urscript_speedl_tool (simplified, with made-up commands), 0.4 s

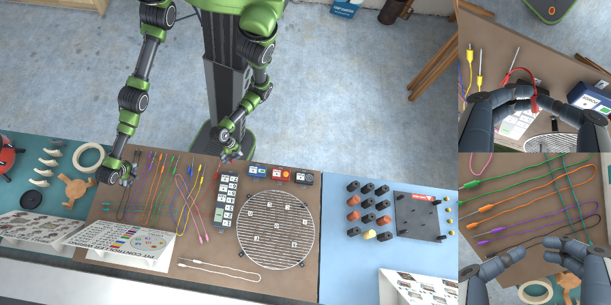R -497 1401 488, 0 100 0, -43 0 -90, 22, tips 0 -20 130, 12 19 131, -12 19 131. L 2 1452 602, -7 97 -24, 98 11 14, 3, tips 0 10 126, 12 -9 129, -12 -10 130. Base. Camera 2389, 0 91 41, 100 0 0

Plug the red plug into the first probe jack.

right: speedl(in_tool([0.003, -0.004, -0.003, 0.00, 0.00, 0.00]), a=5)
right: rq_move(211)
right: set_thumb([0.000, 0.000, 0.000])
right: set_index([0.000, 0.000, 0.000])
right: set_middle([0.000, 0.000, 0.000])
left: speedl(in_tool([0.000, 0.004, 0.000, 0.00, 0.00, 0.00]), a=5)
left: rq_move(255)
left: set_thumb([0.000, 0.000, 0.000])
left: set_index([0.000, 0.000, 0.000])
left: set_middle([0.000, 0.000, 0.000])
set_base([0.016, -0.009, -0.092])
